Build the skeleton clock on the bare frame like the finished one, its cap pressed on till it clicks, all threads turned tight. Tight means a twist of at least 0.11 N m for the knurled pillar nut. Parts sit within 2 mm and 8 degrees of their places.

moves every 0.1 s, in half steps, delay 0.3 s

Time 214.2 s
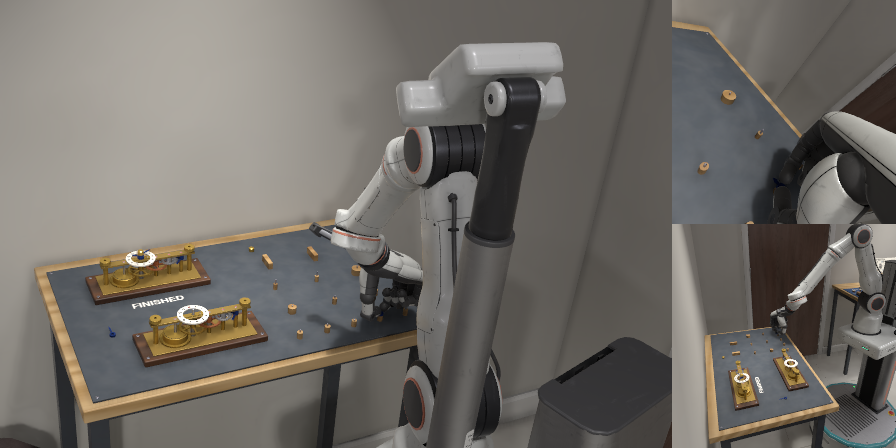C529 R546765628500600500569500573000t524551656i526578658m509562606r486557594l469555585e549626531

Rt501508497i501493497m500500495r500500496l501501496
Rm500500495r500500496l501501496
Rr500500496
Rm500500496r500501496l500501497
Ri501493496m500500496r500501496l500501497
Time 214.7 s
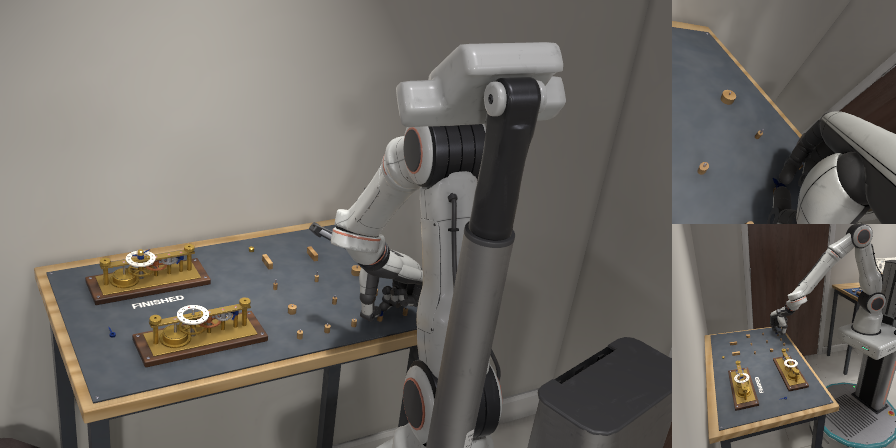C529 R546765628500600500569500572000t524550655i526578657m509561600r486557589l470556581e549626531

R502490498
R500478498t501507497m500501496r500501496l500501497
R491462496500498500500
R478452492498494500500
R450454485500484500500m500502498r499502499l500501499
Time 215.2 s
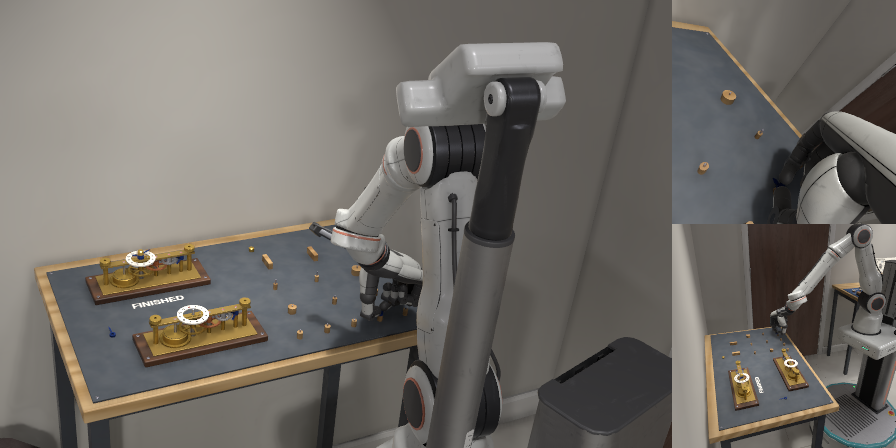C529 R546764628500600500569500572000t524551655i526578658m509561593r486558583l470558575e550626530

R424464475500476500500
R405470468500472500500
R399472469498472500500r500502499
R397476468498472500500
R394480466498470502500
